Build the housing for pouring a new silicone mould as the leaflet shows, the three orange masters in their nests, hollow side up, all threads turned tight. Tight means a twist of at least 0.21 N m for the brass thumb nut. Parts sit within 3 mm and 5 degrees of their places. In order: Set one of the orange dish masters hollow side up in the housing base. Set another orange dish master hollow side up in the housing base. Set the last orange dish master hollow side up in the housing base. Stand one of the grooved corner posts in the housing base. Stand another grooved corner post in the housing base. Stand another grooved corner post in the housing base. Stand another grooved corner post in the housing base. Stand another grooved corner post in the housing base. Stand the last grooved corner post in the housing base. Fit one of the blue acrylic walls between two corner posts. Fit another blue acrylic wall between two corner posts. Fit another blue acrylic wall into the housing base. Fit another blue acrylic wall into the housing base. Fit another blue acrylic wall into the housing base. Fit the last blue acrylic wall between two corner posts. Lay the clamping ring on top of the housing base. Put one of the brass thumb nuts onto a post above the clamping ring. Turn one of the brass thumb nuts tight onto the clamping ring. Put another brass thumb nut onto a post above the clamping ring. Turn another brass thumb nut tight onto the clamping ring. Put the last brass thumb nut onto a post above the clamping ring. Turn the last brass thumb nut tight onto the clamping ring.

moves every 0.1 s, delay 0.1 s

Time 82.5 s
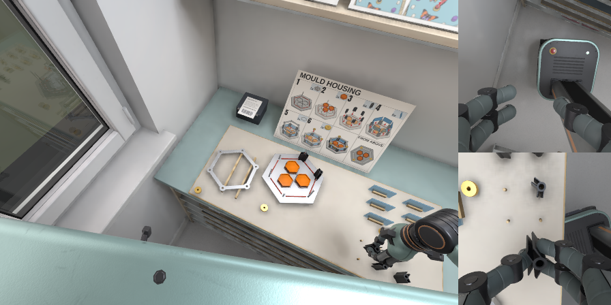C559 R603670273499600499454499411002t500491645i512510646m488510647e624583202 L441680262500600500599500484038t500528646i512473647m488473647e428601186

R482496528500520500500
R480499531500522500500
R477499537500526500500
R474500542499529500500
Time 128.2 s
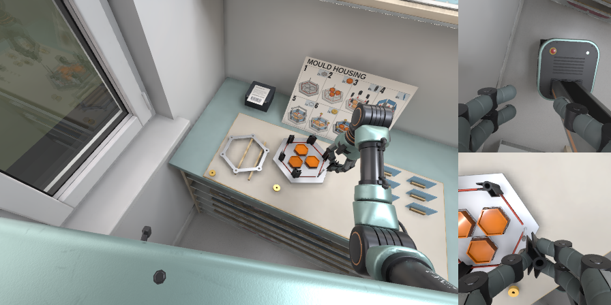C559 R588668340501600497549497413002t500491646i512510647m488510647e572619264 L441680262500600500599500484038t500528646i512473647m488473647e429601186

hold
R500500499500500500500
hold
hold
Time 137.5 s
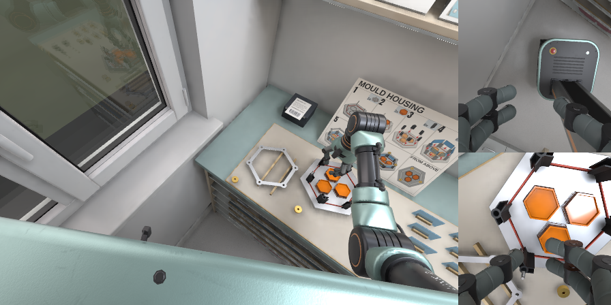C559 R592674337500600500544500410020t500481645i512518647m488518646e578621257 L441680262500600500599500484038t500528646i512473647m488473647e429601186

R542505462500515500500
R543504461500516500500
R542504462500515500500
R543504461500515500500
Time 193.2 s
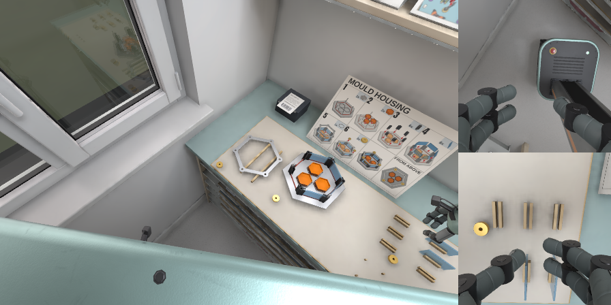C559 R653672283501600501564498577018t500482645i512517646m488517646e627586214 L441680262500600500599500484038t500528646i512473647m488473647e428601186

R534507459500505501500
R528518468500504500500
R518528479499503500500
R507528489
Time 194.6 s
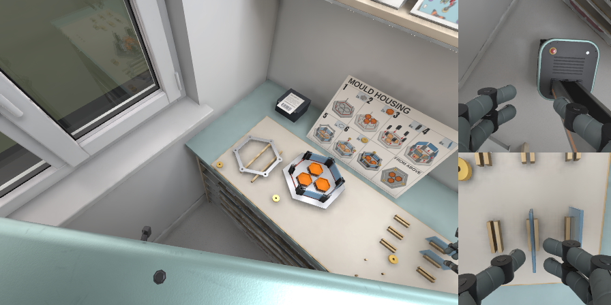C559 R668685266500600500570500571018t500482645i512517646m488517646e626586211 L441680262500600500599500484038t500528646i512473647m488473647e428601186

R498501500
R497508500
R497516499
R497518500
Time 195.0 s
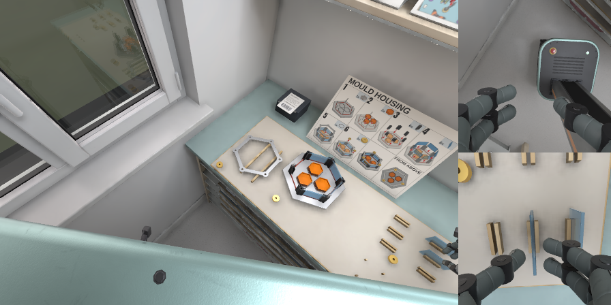C559 R667688266500600500570500571018t500482645i512517646m488517646e624590212 L441680262500600500599500484038t500528646i512473647m488473647e428601186

R498515500499500500500
R499508500
R499502500
hold
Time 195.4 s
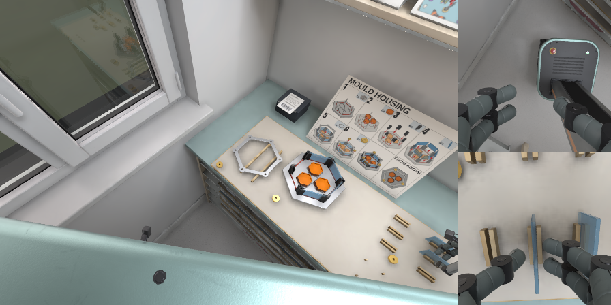C559 R667693265500600499570501571018t500482645i512517646m488517646e621595215 L441680262500600500599500484038t500528646i512473647m488473647e428601186

hold
Rt500503500i500497500m500496500
Ri500496500
Rt500504500i500496500m500496500
Rt500503500i500496500m500495500
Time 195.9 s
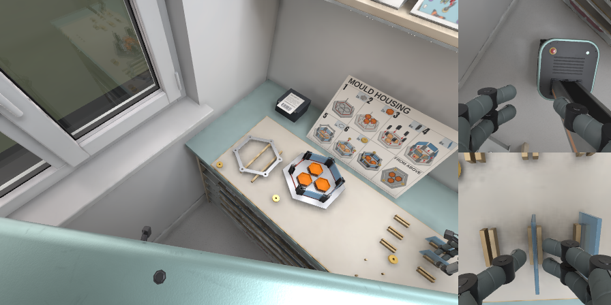C559 R667694266500600499570501571013t500484645i512514646m488514646e621595215 L441680262500600500599500484038t500528646i512473647m488473647e428601186

Rt500503500i500496500
Rt500503500i500496500m500495500
Rt500503501i500496500m500495500
Rt500503501i500496500m500495500
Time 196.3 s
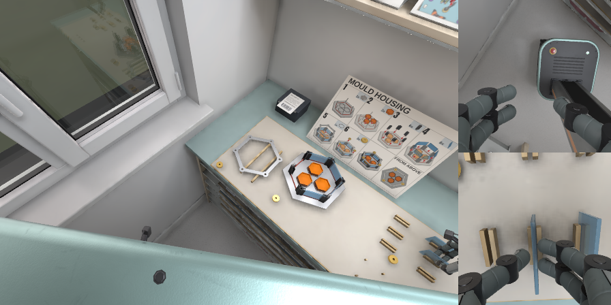C559 R667694266500600499570501571005t500488645i512510646m488509646e621595215 L441680262500600500599500484038t500528646i512473647m488473647e428601186

Rt500504500i500495500m500495500
Rt500499500i500495500m500500499
Rt500506497i500497498m500496497
Rt500511495i500494497m500492496
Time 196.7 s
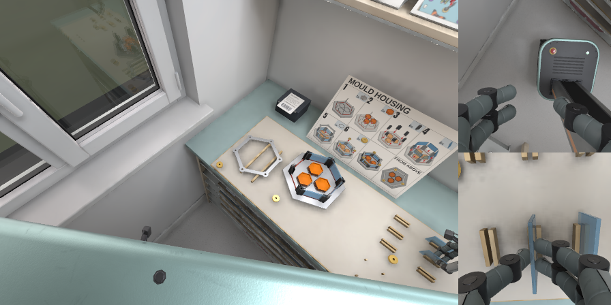C559 R667693266500600499570500571002t500488646i512507647m488507647e621595215 L441680262500600500599500484038t500528646i512473647m488473647e428601186

R499498500t500516492i500491495m500489495
R499488500
R496478502501501499500i500490495m500489495
R484475509501502499500t500513494
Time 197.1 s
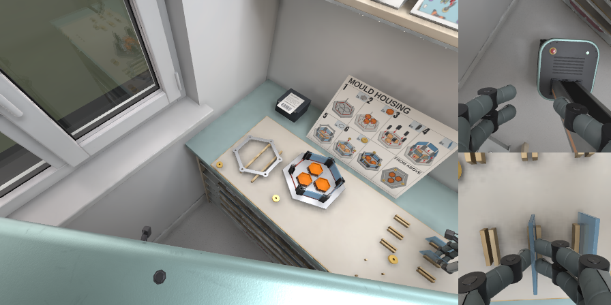C559 R667691266500600499570500571000t500491645i512507646m488507646e623591212 L441680262500600500599500484038t500528646i512473647m488473647e427601186

R470478518501504500500
R459482526500507500500
R453484530500508500500
R449485533500508500500
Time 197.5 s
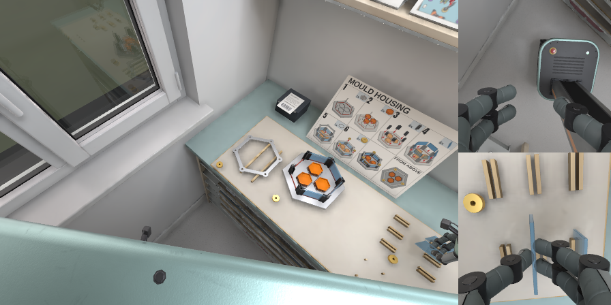C559 R654682274501600500575499566000t500491645i512507646m488507646e625586210 L441680262500600500599500484038t500528646i512473647m488473647e428601187

R449486533500508500500
R449485533501509500500
R449485532501509500500
R450486532500508500500
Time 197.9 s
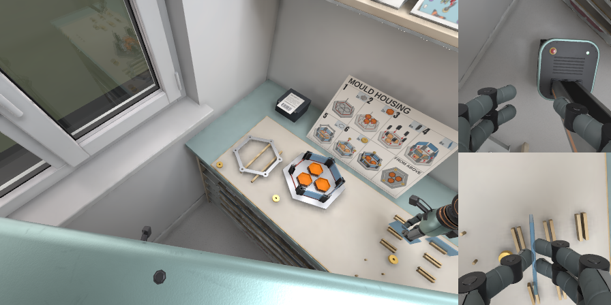C559 R633676288502600501583498556000t500491645i512507646m488507646e619598213 L441680262500600500599500484038t500528646i512473647m488473647e428601186

R449486533500508500500
R449486533500508500500
R449486532500508500500
R449487533501508500500
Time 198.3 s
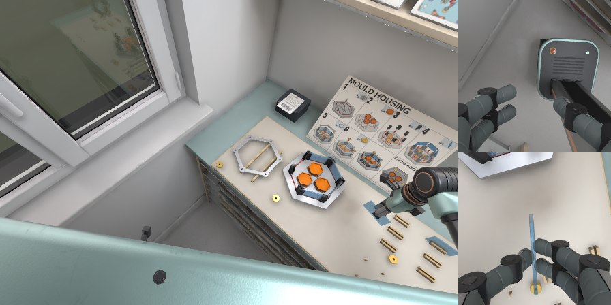C559 R612671302502600501589498546000t500491645i512507646m488507646e602615224 L441680262500600500599500484038t500528646i512473647m488473647e428601186

R449488533501508499500
R450493532500508499500
R448496532500509500500
R447499533500509500500
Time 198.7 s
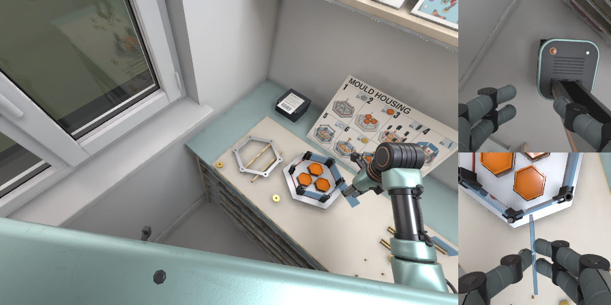C559 R591667316502600501594497535000t500491645i512507646m488507646e577626240 L441680262500600500599500484038t500528646i512473647m488473647e428601186

R448500532500508499500
R452500530500507499500
R457501527501507499500
R467506521501506500500
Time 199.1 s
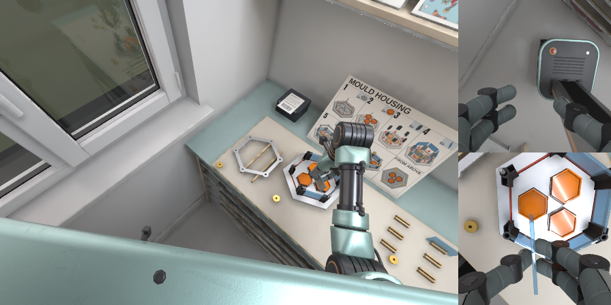C559 R570667329503600501597497523000t500491645i512507646m488507646e554625253 L441680262500600500599500484038t500528646i512473647m488473647e429601186

R476511515501504500500
R488515507
R497517502
R501511498
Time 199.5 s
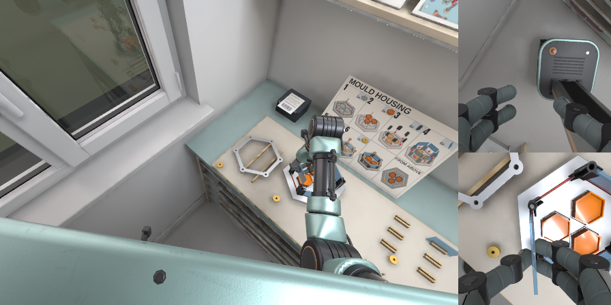C559 R561672335504600501598496518000t500491645i512507646m488507646e549624256 L441680262500600500599500484038t500528646i512473647m488473647e429601186

R501503498
hold
hold
hold
hold
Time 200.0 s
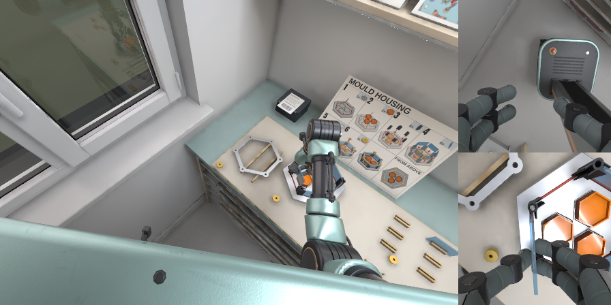C559 R562674335504600501598496518000t500491645i512507646m488507646e549624256 L441680262500600500599500484038t500528646i512473647m488473647e428601186

R501500499
hold
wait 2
R500500499499501499500
R501502499
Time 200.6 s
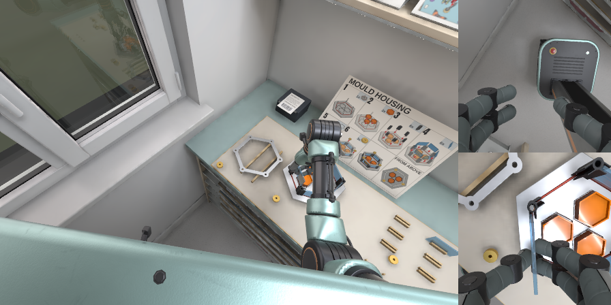C559 R562675335504600501598496518000t500491645i512507646m488507646e549624256 L441680262500600500599500484038t500528646i512473647m488473647e428601186

R501504500499501499500
R501505500499500499500
R501505500
R501505499
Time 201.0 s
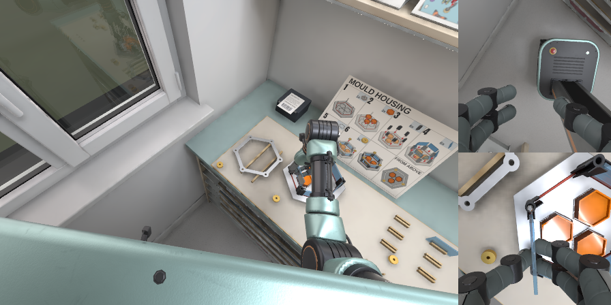C559 R562677335505600499598495518000t500491645i512507646m488507646e549624257 L441680262500600500599500484038t500528646i512473647m488473647e428601186

R500505499
R500505498
R500505499i500489495
R500505499
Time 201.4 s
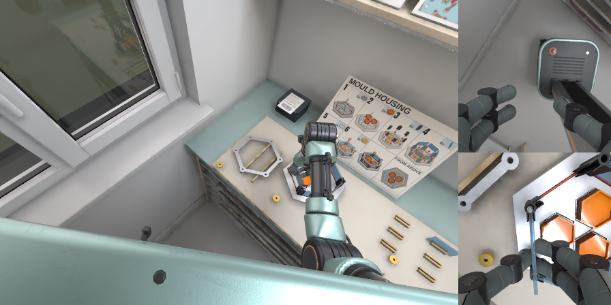C559 R562679335505600499598495518000t500491645i512507646m488507646e549624257 L441680262500600500599500484038t500528646i512473647m488473647e428601186

R500505499
R500505499
R500505499
R500504499
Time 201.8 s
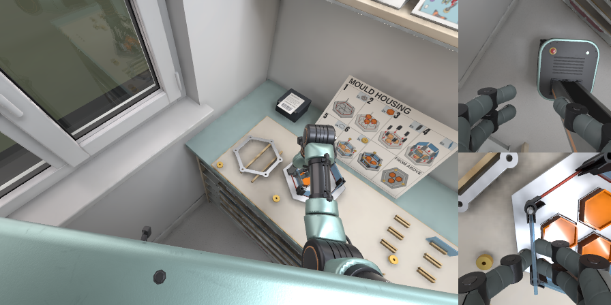C559 R562682335505600499598495518000t500491645i512507646m488507646e550624257 L441680262500600500599500484038t500528646i512473647m488473647e428601186

R500504499
R500505499
R501505499
R501505499
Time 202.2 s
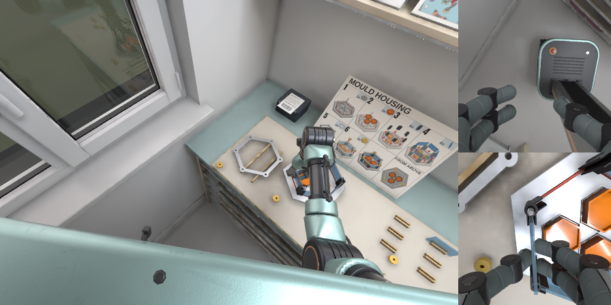C559 R562684335505600499598495518000t500491645i512507646m488507646e550624256 L441680262500600500599500484038t500528646i512473647m488473647e428601186

R500505500
R500505499
R500504499
R500505499
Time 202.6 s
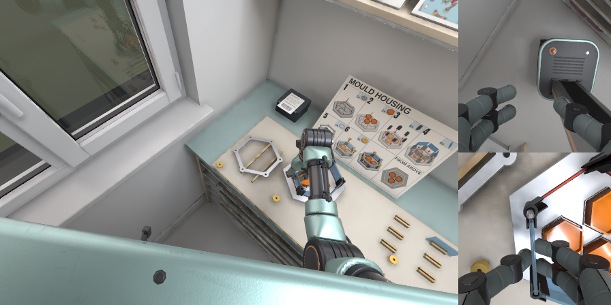C559 R562687335505600499598495518000t500491645i512507646m488507646e550624257 L441680262500600500599500484038t500528646i512473647m488473647e428601186

R500504499
R500503499
hold
R500501499
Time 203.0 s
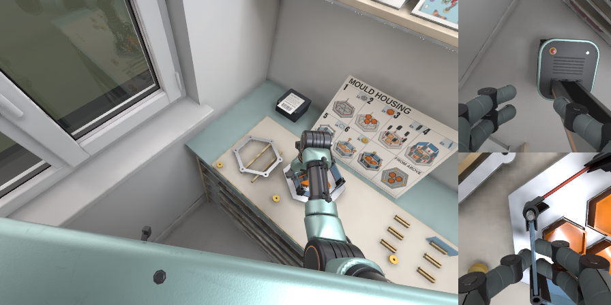C559 R562688335505600499598495518000t500491645i512507646m488507646e550624257 L441680262500600500599500484038t500528646i512473647m488473647e428601186

R500502499
R500499499
hold
hold
hold
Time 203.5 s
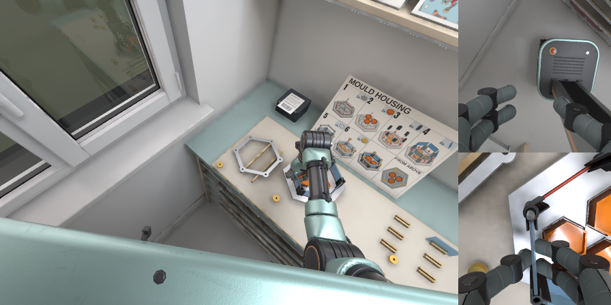C559 R562688335505600499598495518000t500491645i512507646m488507646e550624257 L441680262500600500599500484038t500528646i512473647m488473647e428601186

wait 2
Rt500511495m500490496
Rt500505498i500495498m500496499
Rt500499500i500501500m500501500
Rt500498500i500502500m500502500
Rt500497500i500503500m500503500
Rt500496500i500504500m500504500
Rt500493500i500508500m500507500
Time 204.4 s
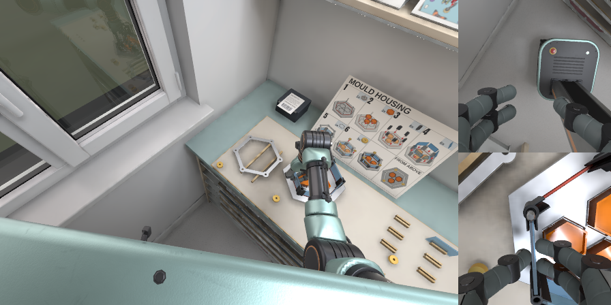C559 R562688335505600499598495518004t500488645i512509646m488509646e550624257 L441680262500600500599500484038t500528646i512473647m488473647e428601186

Rt500495500m500507500
hold
hold
hold
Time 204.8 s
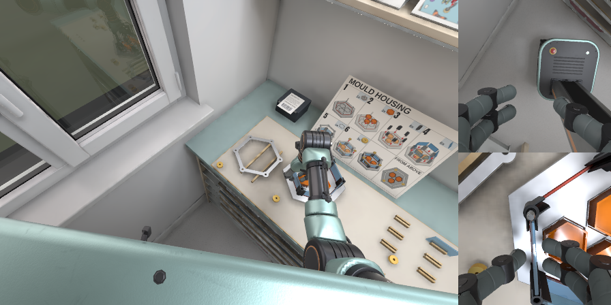C559 R562688335505600499598495518017t500482645i512516646m488516646e550624257 L441680262500600500599500484038t500528646i512473647m488473647e428601186

hold
R500498499
R500488499
R501475499
R508466495500499500500
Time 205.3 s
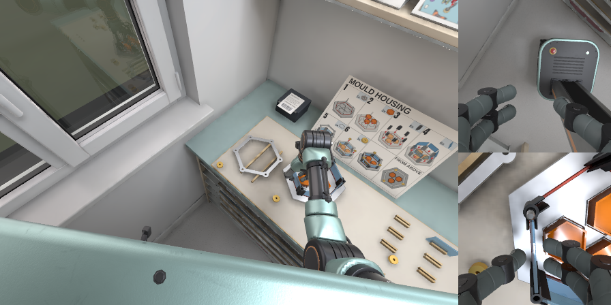C559 R562685335505600499598495518017t500482645i512517646m488517646e550624256 L441680262500600500599500484038t500528646i512473647m488473647e428601186

R519465489500497501500
R534474482500495501500
R548485476500493501500
R556495471500492501500
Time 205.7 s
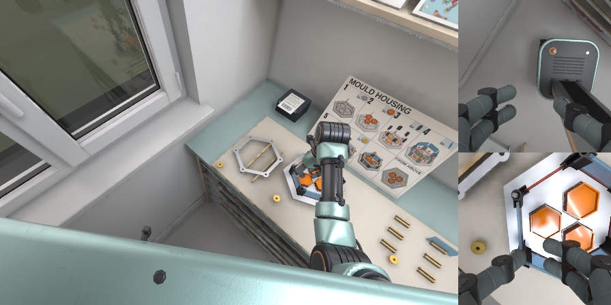C559 R573673330505600500597496523017t500482645i512517646m488517646e561626251 L442680262500600500599500484038t500528646i512473647m488473647e429601186

R557498471500492501500
R557499470500491500500
R555499471500491500500
R555500471499492500500
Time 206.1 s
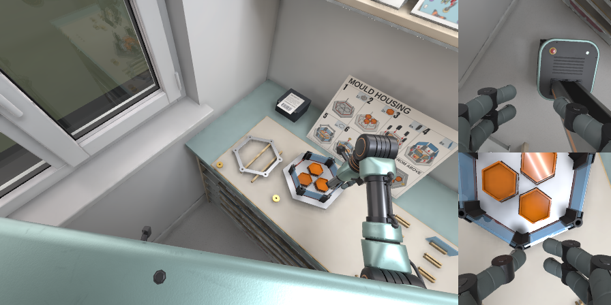C559 R596672318504600501594496535017t500482645i512517646m488517646e585624238 L441680262500600500599500484038t500528646i512473647m488473647e428601186

R555499471499492501500
R554499471500492501500
R556499471500492501500
R556499471500492500500
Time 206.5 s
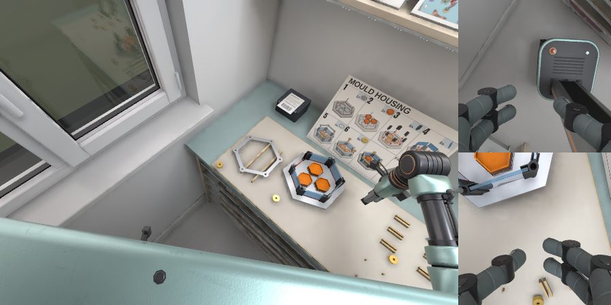C559 R619672306503600500589497546017t500482645i512517646m488517646e608611226 L441680262500600500599500484038t500528646i512473647m488473647e428601186

R556499471500491500500
R555499471500491500500
R554499472500492501500
R554498472500492501500
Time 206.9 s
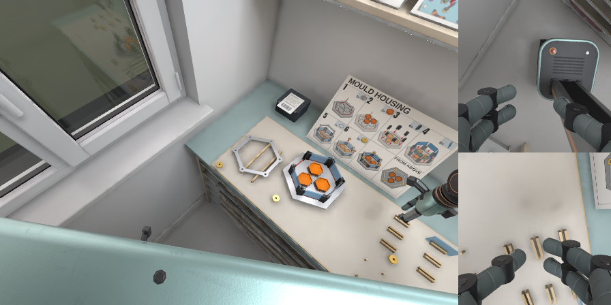C559 R643672293502600500582498557017t500482645i512517646m488517646e622594218 L441680262500600500599500484038t500528646i512473647m488473647e428601186

R553499472500492500500
R553501472500492500500
R552504472500492500500
R543513478500493500500
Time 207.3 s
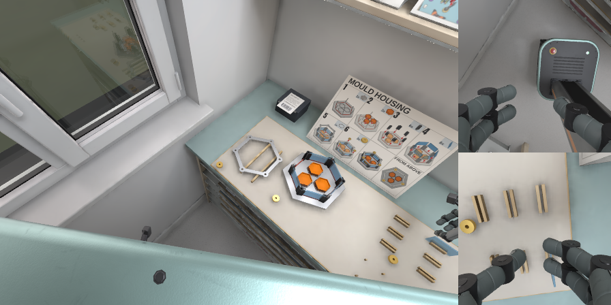C559 R666673282500600501575499566017t500482645i512517646m488517646e627587218 L441680262500600500599500484038t500528646i512473647m488473647e428601186

R530526485500495499500
R515530492499497499500
R504525497499498500500
R499515500
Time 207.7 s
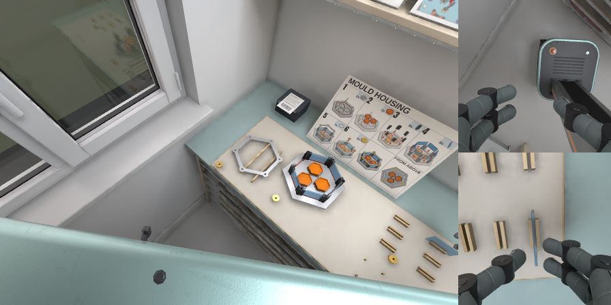C559 R678683276500600500571500571017t500482645i512517646m488517646e623595227 L441680262500600500599500484038t500528646i512473647m488473647e427601186

hold
hold
hold
hold
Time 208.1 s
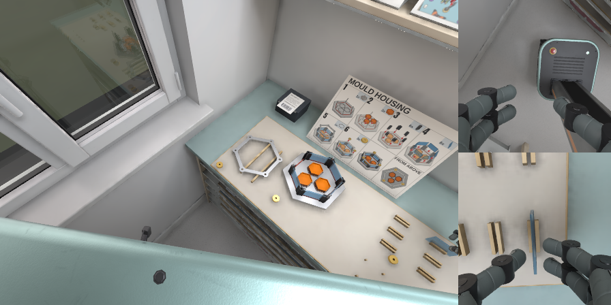C559 R678686276500600500570500571017t500482645i512517646m488517646e622596228 L441680262500600500599500484038t500528646i512473647m488473647e428601186

hold
R497499500
hold
hold
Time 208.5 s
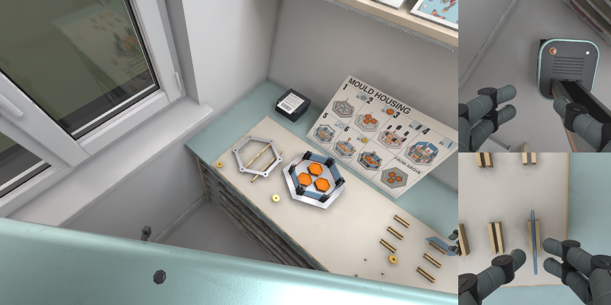C559 R677686276500600500570500571017t500482645i512517646m488517646e622596228 L441680262500600500599500484038t500528646i512473647m488473647e428601186

hold
R500507501
R500515501
R499517501
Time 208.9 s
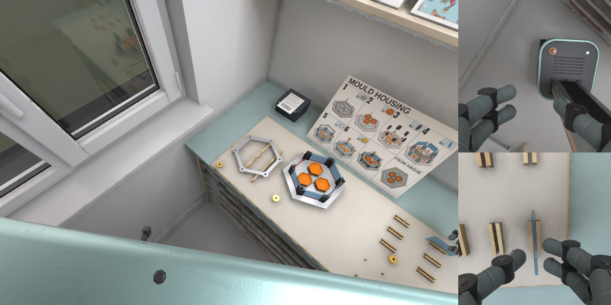C559 R677688276500600500570500571017t500482645i512517646m488517646e621598231 L441680262500600500599500484038t500528646i512473647m488473647e428601187

R499513501
R498507500
hold
hold
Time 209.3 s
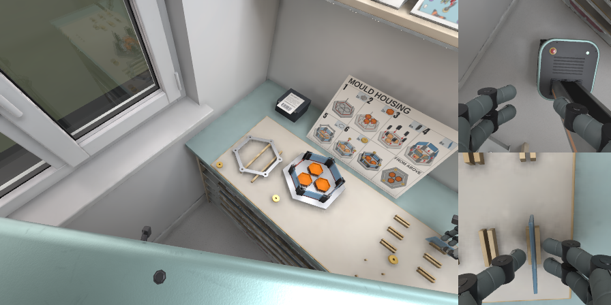C559 R677693276500600500571500571017t500482645i512517646m488517646e619599235 L441680262500600500599500484038t500528646i512473647m488473647e428601186

hold
hold
hold
Rt500504500i500496500m500496500
hold
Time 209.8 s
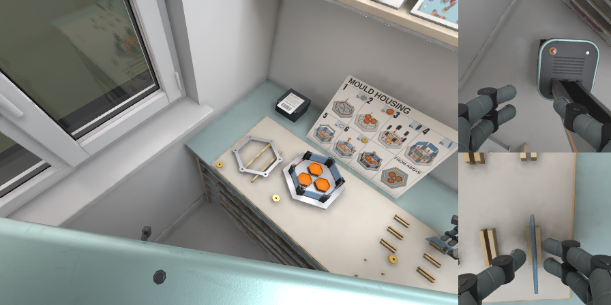C559 R677693276500600500570500571016t500483645i512516646m488516646e619599235 L441680262500600500599500484038t500528646i512473647m488473647e428601186

Ri500496500m500496500
Rt500504500i500496500m500495500
Rt500504500i500496500
Ri500496500m500495500
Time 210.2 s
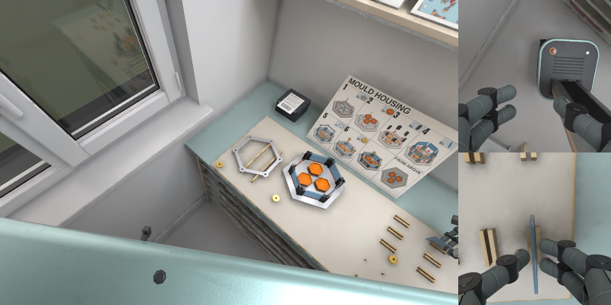C559 R677693276500600500570500571007t500487645i512512646m488512646e619599235 L441680262500600500599500484038t500528646i512473647m488473647e428601186

Rt500504500i500496500m500495500
Rt500504500i500496500m500495500
Rt500499500i500495500m500499500
Rt500502499i500498499m500497499
